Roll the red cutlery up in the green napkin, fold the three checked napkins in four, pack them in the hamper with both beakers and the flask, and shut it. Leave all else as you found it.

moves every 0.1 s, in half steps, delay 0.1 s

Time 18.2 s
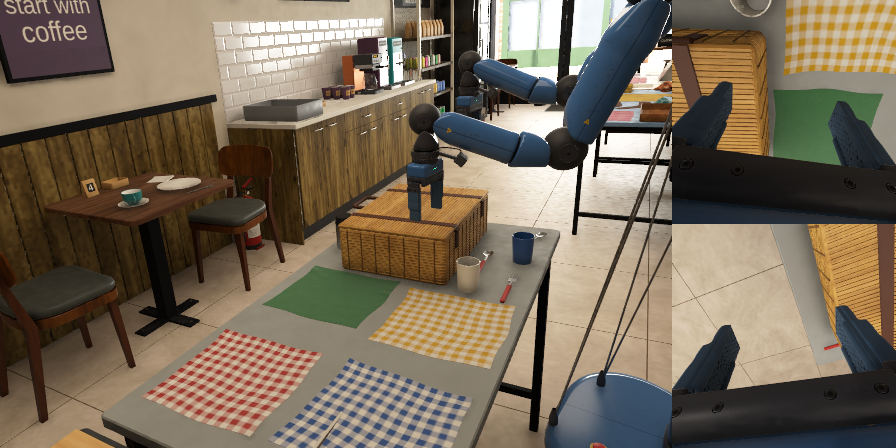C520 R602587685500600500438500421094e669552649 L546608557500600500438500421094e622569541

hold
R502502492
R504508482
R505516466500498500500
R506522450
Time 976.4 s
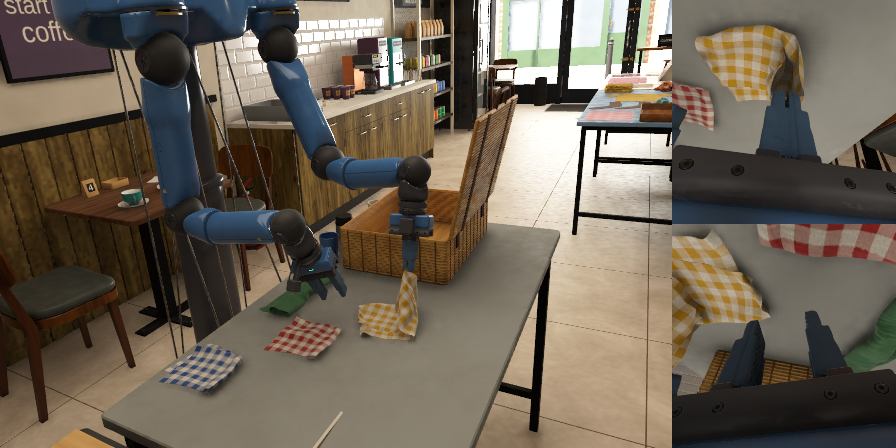C520 R487644527537587532409526532041e397595550 L531633529488595471592500460002e486583606

R513500505509532494500 L498494502
R513500505509532494503 L498494502
R513500505508532493500 L498494502500500502500
R514502503508532493500 L498494502
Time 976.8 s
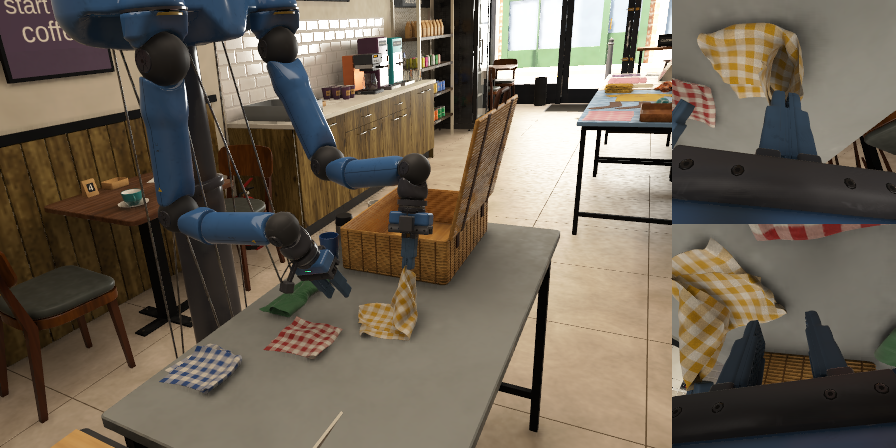C520 R490644528548584527421527555041e393594552 L531631530488595470592500460002e486583607

R514500503508530493500 L498492502498500500500
R513500505508530493500 L498494502
R514500503508532493500 L498496502500500502500
R512502502509532494500 L498496502500500502500
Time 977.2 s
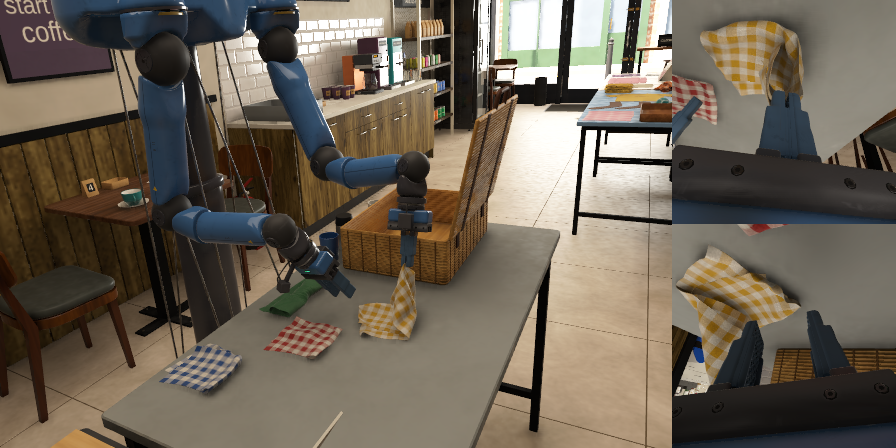C520 R494644529558579518440527576044e388594554 L530630530487594469592500460002e485583607

R512502502509530494500 L496496501
R512500502508530493500 L493496503
R511500504508532493500 L493496503
R512500502508532493503 L495498503
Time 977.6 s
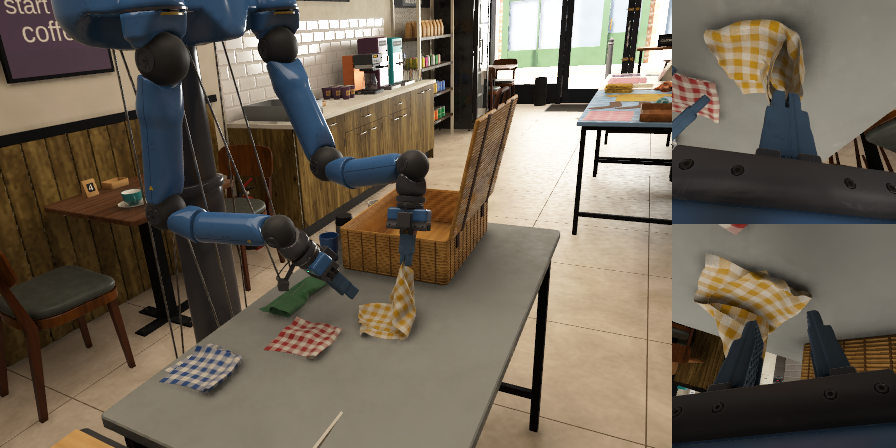C520 R496645529564576510459524588044e385593554 L530629530487594469592500460002e485584608

R512500502508530493500 L495498503
R512502502509532494500 L495500503498500502500
R510502502509532494500 L493500503
R510502502508532493500 L493500503500500500500
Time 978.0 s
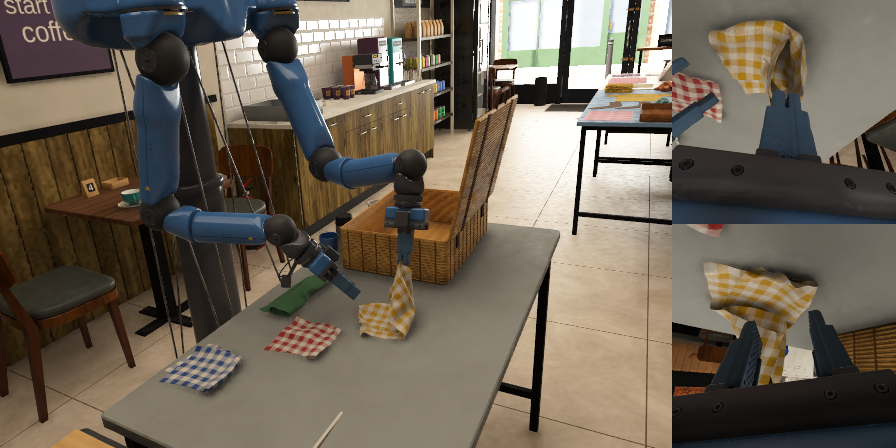C520 R499645530569572498483520597047e382593552 L529629531486594469592500460002e484584608

R510502502508532493500
R510502502509532494500 L495500503
R510500502509532494500 L493500503
R510502502509530494503 L493500503
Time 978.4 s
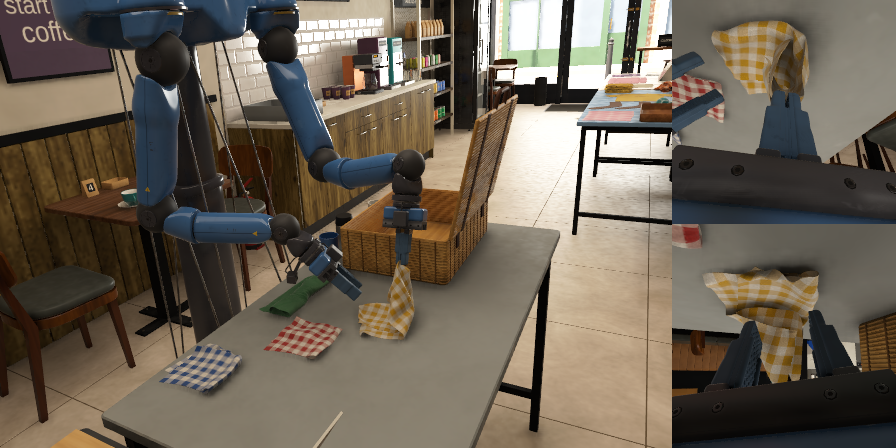C520 R502646530570569483511513599047e382593548 L527629531486594469592500460002e483585609

R510502502509530494500 L496500501
R510500502509532494500 L496500501
R510502502508532493500 L495500503
R508502502508530493500 L495500503
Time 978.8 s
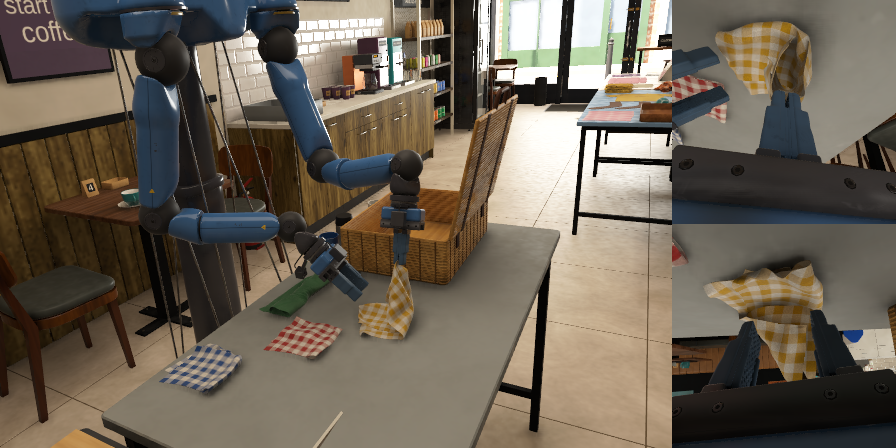C520 R503646531569568473531506595050e384593546 L526629532486594469592500460002e482585610

R508500502507524495500
R504500501505516497500 L498500502
R502500500502508498500
hold
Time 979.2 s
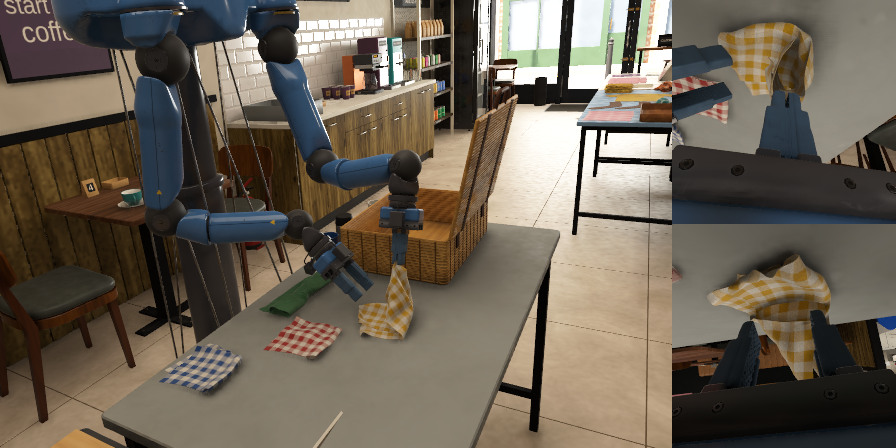C520 R505646531565566464548501588050e388594545 L526630532486594469592500460002e482586610

hold
hold
R494498499501496504500 L502500498
R490496498504490509497 L507500495500500498500
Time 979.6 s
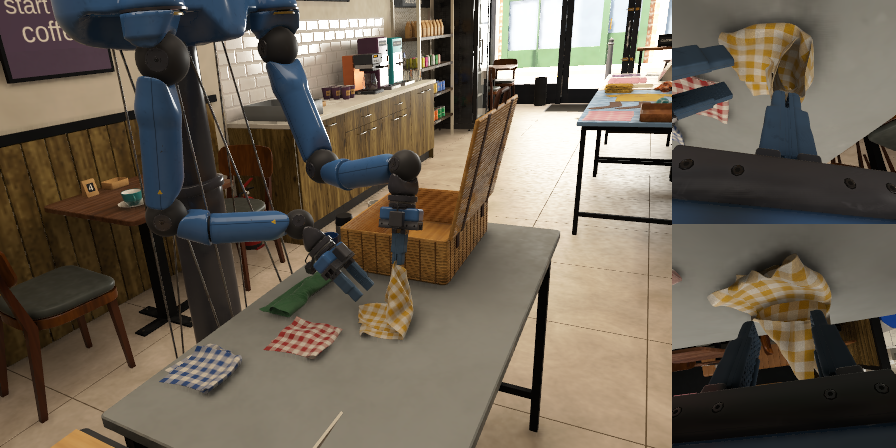C520 R505646531565567464548501588050e388594545 L526630532486594469592500460002e482586610

R486494497505482513500 L509500494501500496500
R483494494505478517500 L511502494501500494500
R478492495506474520500 L516502493502500492500
R478492495506472520500 L519502490502500492500
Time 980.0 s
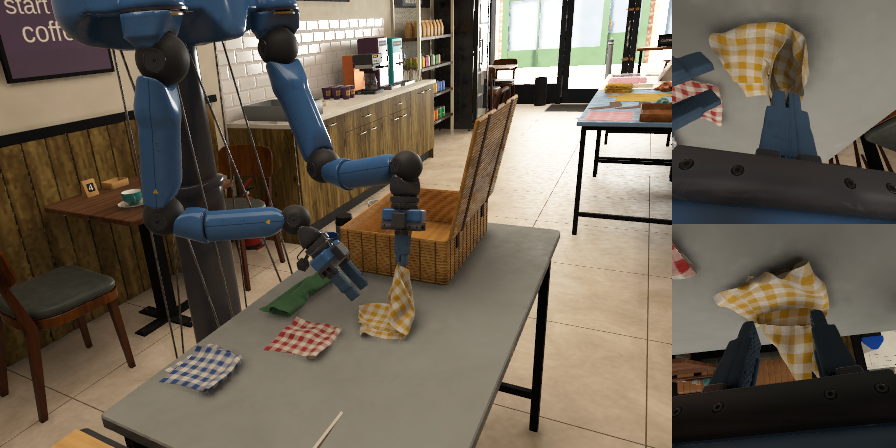C520 R502645530561575476535502594047e386594547 L528630531490595469592497460002e482585609

R483494494505472517500 L521502490502500492500
R487494493503470515497 L522504490502498492500
R491494494499468512500 L523504488502498492500
R493496494498468510500 L521506488502500492500
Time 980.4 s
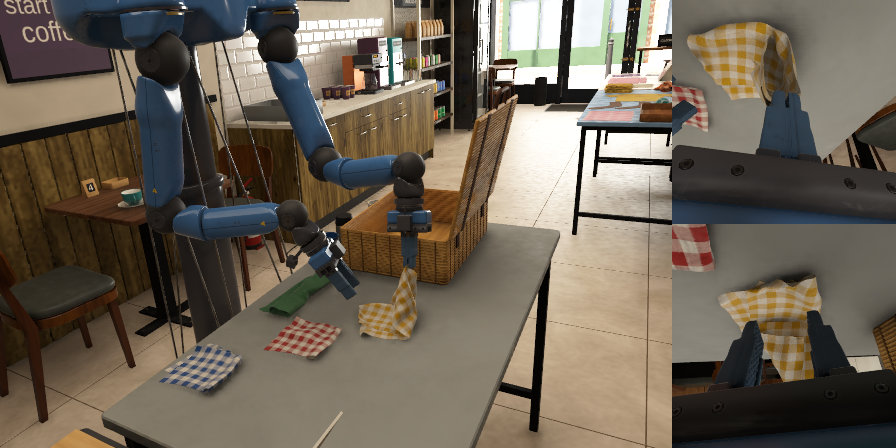C520 R498644529554584493510502599044e388594550 L533631528496596471592492461002e484583606

R495500493496468509500 L519508490502500492500
R498500491494468507500 L521508490502500492500
R500500492493468505500 L521510490502500492500
R500502492493468503497 L519510490500498492500
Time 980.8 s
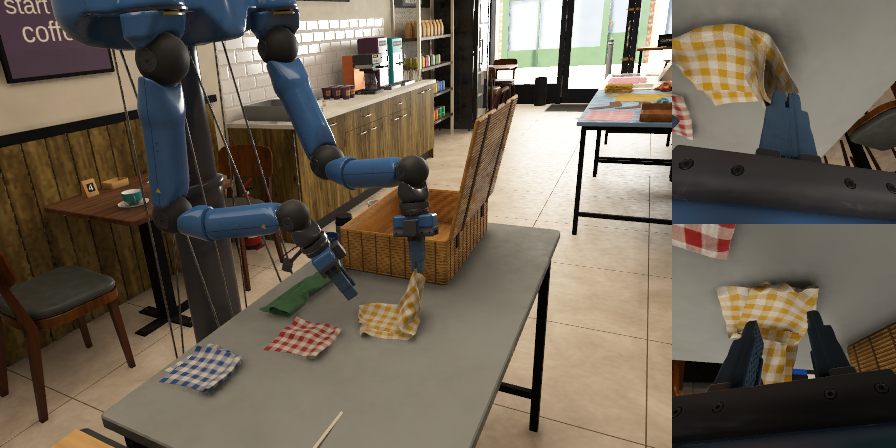C520 R497644527551586503485506599044e391594550 L538633526502596472591487461002e486581604

R500502490495466503500 L517512489500498492500
R500502492495466505500 L516514491499500494500
R500500492493468505500 L516514491499500494500
R500500492493468503500 L516516491500498492500
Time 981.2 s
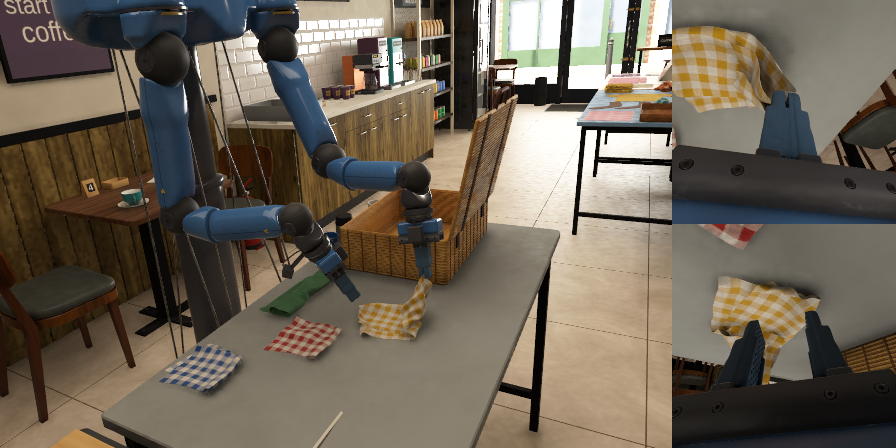C520 R497644525547588511463509593041e395595550 L541636524506596472591483461002e487580602

R500502492495468505500 L516516491500500492500
R500502492495466505497 L516514491499500494500
R498502489495466505500 L516514491499498494500
R498500489495468503500 L516514491499498494500
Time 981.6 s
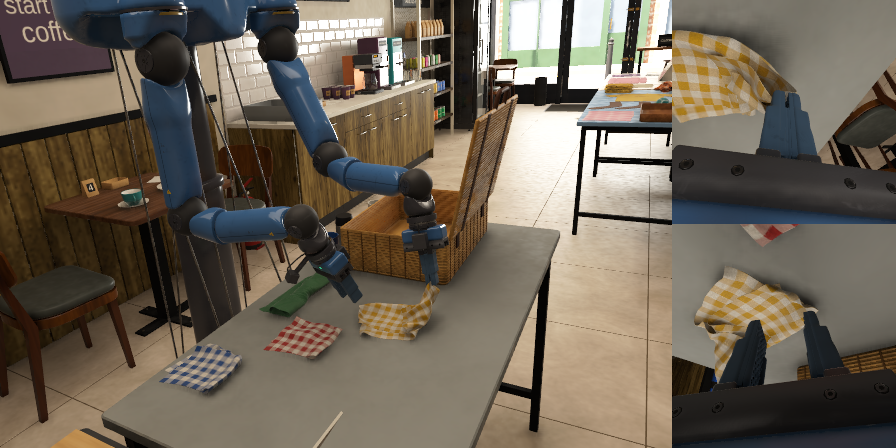C520 R497644523540590518440511580038e401595548 L545639522511595472590478462002e488579601

R500500492495468503500 L516514491500500492500
R498502491493468505500 L516514491500500492500
R498502489493468505500 L514514491499500494500
R498502489495468503497 L514514491499500494500
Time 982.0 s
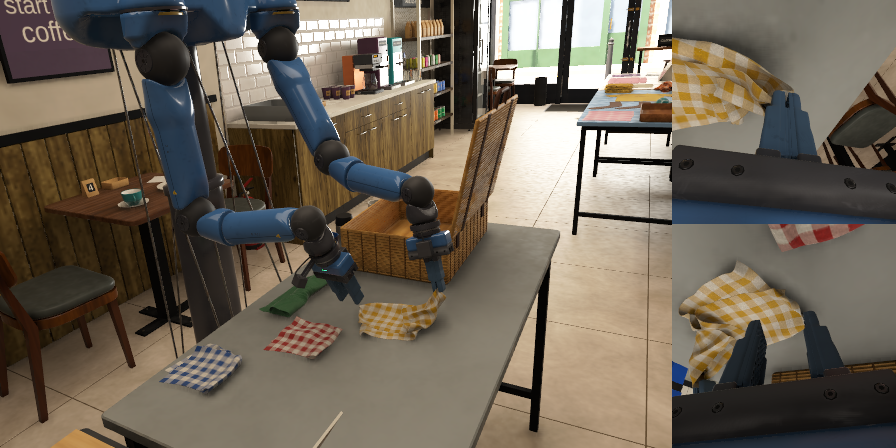C520 R497645521532592523422512562038e406595545 L548643519516594472589473462002e489577599

R498500489495466503500 L514514491499498494500
R498500489493466505500 L514512491499498494500
R500500490493468505500 L511510494499500494500
R498502491495472503500 L509508496
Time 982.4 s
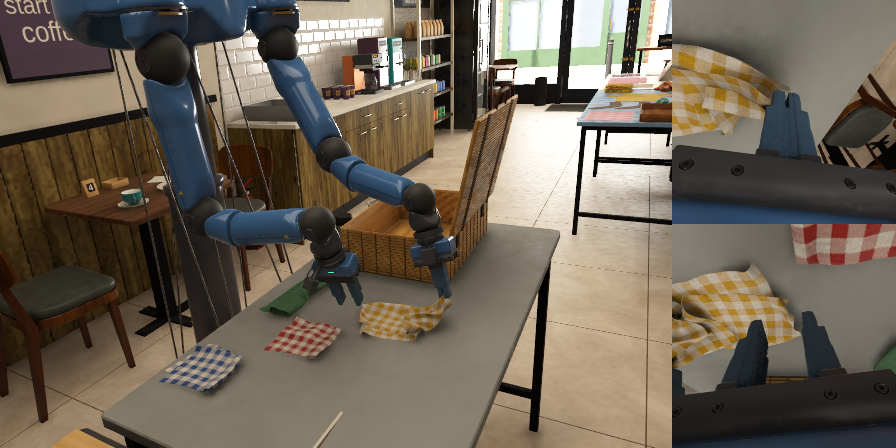C520 R497645518522594526408512536035e413594541 L552646517521593471588469463002e491575596

R497500493498478502500 L507506497500500498500
R499500496498486502500 L505504497
R500500498498492502500 L500502498500500498500
hold
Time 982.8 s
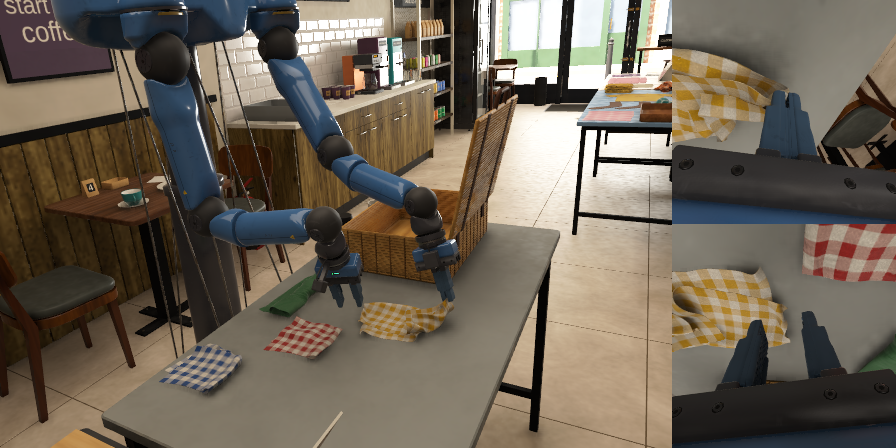C520 R496645517518595527404511525035e416594540 L553647517522593472587468463002e492574595

hold
hold
L502508500
L504518499
L504520499
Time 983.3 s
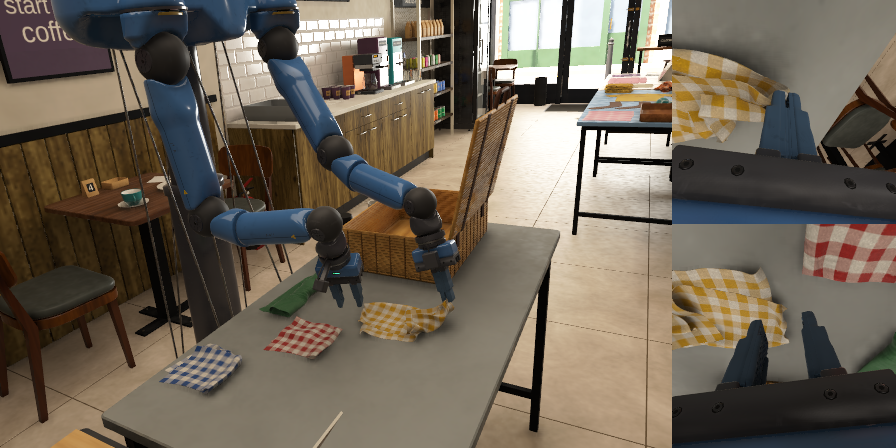C520 R496645517517595527404511524035e416594539 L553648517523593472587468463002e492573594

L502516498500500500516
L502510498
L500502500
hold
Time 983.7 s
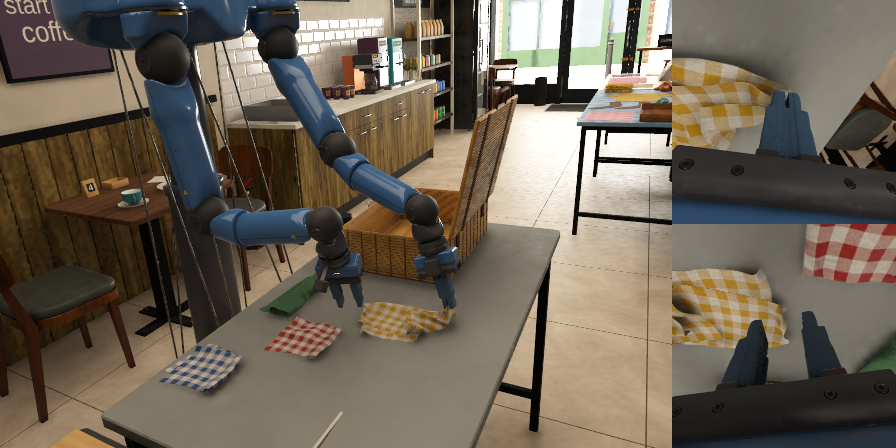C520 R496645517517595527404511524035e416594539 L554652516523593472587468463002e494571592

hold
hold
L500498500500500500503
R501500496 L495492505499498504500
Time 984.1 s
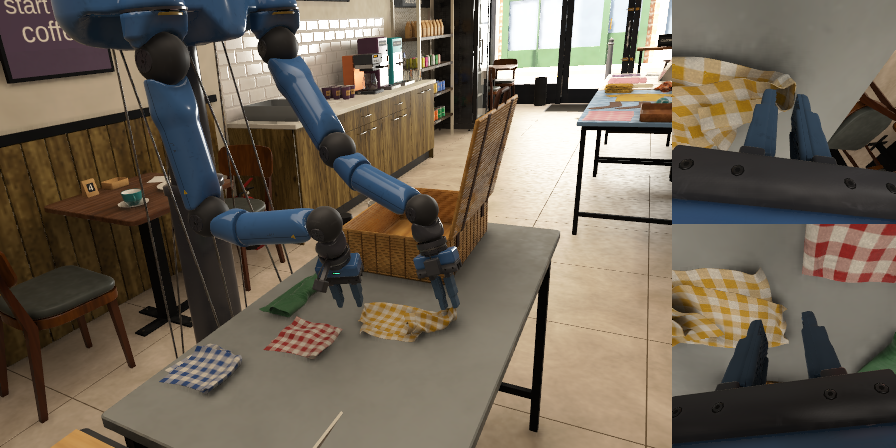C520 R496645517517595527404511524035e416594539 L554652516523593472587468463018e493571592

R500500492502500500500 L488482510500498508506
R501498488 L480470516503498513500
R501498486502498500500 L473460521505498515505
R502500482502498502500 L456464523503498515500
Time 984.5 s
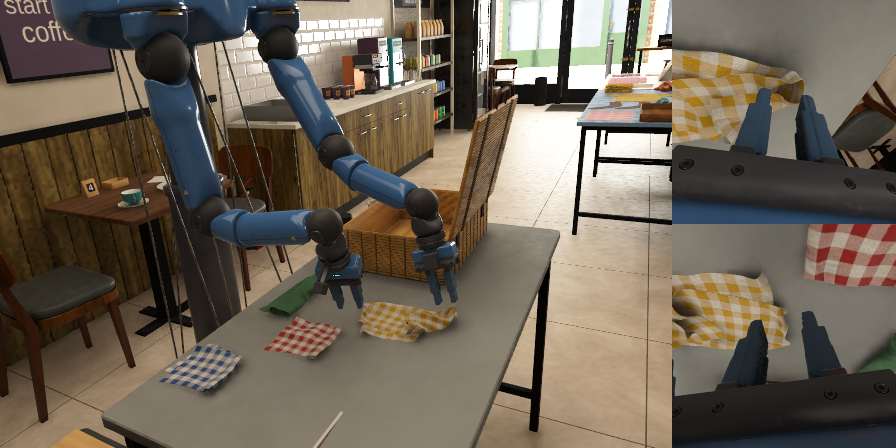C520 R496645516517594528404510525035e417594539 L551648518518595473589473464027e492574595

R503500478502498502500 L444474521501498513500
R503500476503498503500 L435492517
R503500474503498503500 L430504512502500502504
R502500472504498501500 L429510509502498502500
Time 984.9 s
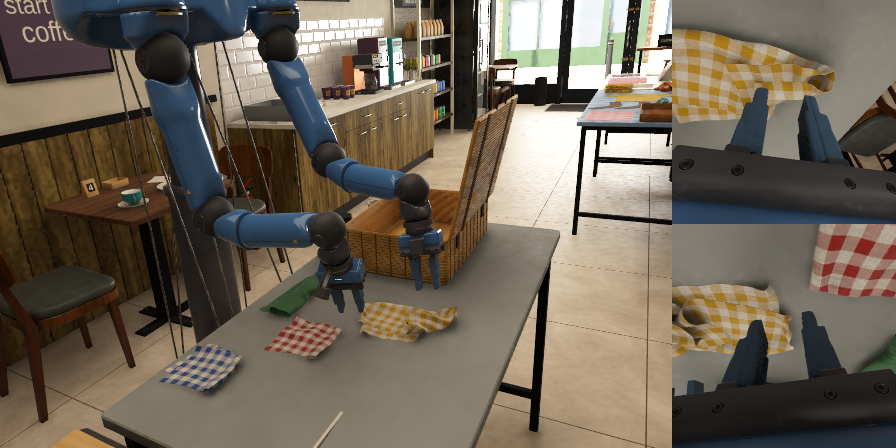C520 R497646511515594530403508523035e420593536 L540642523510596474592481465032e486581601

R502500472504498501500 L429510507501498504500
R502500472503498503500 L431510506503496507500
R504500472502498502500 L431512506502494509500
R503500476502498502500 L434514504501492513500
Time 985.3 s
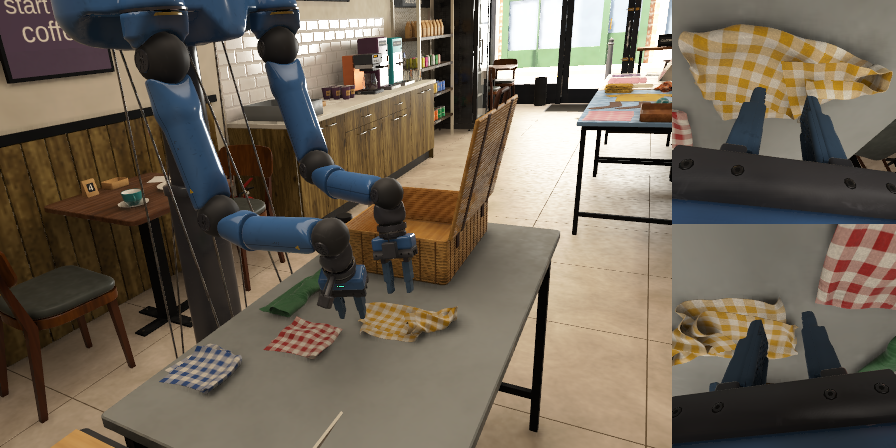C520 R498646505513593533403506522035e424591531 L524644525508597476593484466036e477586606

R503500478502498502500 L434514504503490515503
R502500482502498502500 L438512501505488513500
R501500486502498500500 L445510501503490513500
R500500490 L459508502502492511500
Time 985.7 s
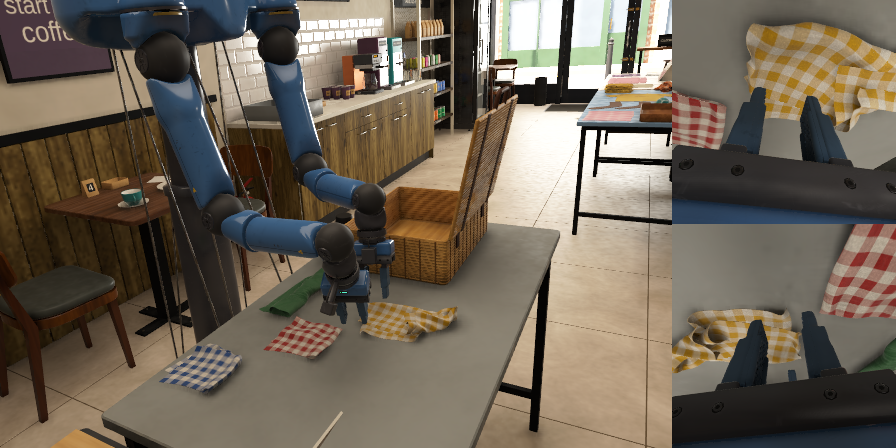C520 R498646500511593535402504520035e428590527 L510647526500598479596494474036e472588609

R501500494 L473504500503496507500
L487502501501498504500
R500498498
L500500500
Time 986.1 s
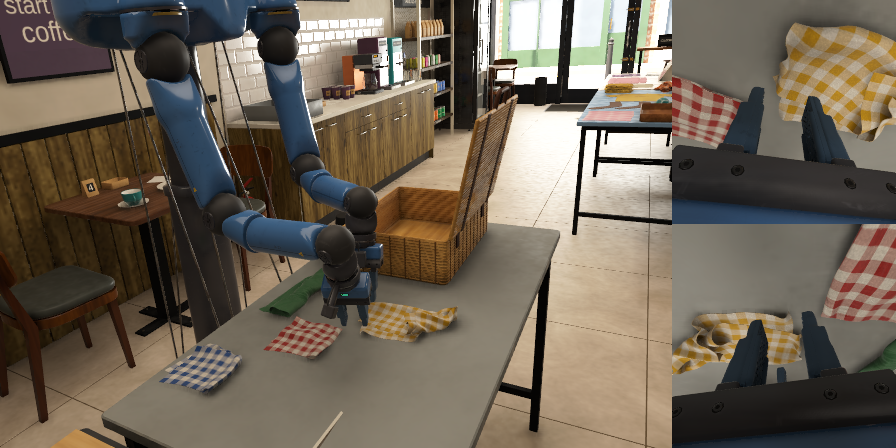C520 R498646498511593536402504520035e429589526 L503649526495598480597500477039e471588609

hold
L498500500500502498495
L497508497501504494500
L493518494502508490489
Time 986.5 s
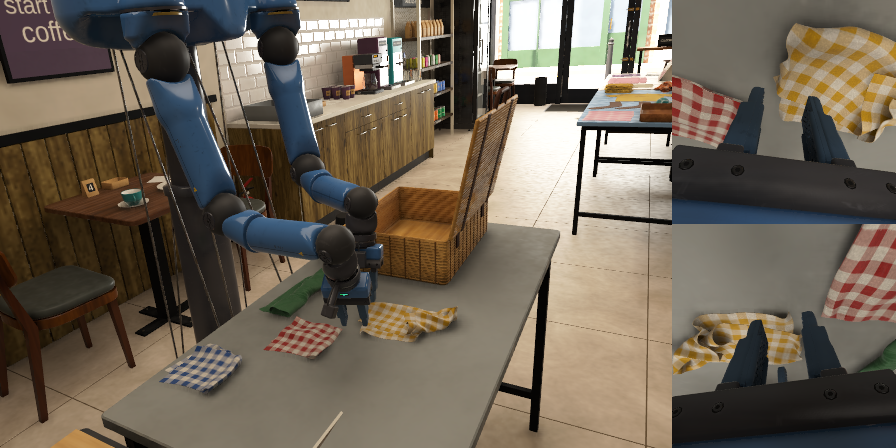C520 R498646498511593536402504520035e429589526 L503649526496598480597499477039e470588609

L490524492503510486500
L488526491503510486490
L491526494502508488500
L495524497502506490500
